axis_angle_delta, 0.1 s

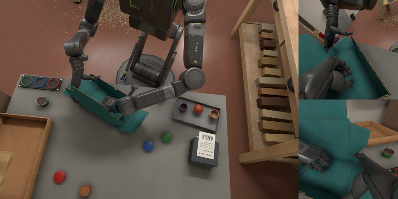R 500 -83 47, -2 60 -80, 98 -13 -12, 96, tips 15 -36 107, 21 132 105, 4 130 109, -13 130 106, -30 123 86. L 521 55 17, 0 0 -100, 0 100 0, 13, tips 17 -33 123, 21 -60 124, 4 -63 125, -12 -65 121, -28 -67 109. Base. Camera 776 341 1009, -36 -13 -92, -44 89 4

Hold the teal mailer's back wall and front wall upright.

right position: 0.2 0.1 -0.3; rotation: 0.10 -0.93 0.34 1.4; thumb: 0.0 1.0 0.8; index: 0.0 -0.4 0.3; middle: 0.0 -0.6 0.4; ring: 0.0 -0.8 0.7; little: 0.1 -0.5 0.6
left position: -0.1 0.1 -0.9; rotation: -0.72 0.61 -0.32 0.2; gripper: 1.8; thumb: -0.2 0.3 0.1; index: 0.0 -0.3 0.1; middle: 0.0 -0.1 0.1; ring: 0.0 -0.1 0.0; little: 0.0 0.0 0.0
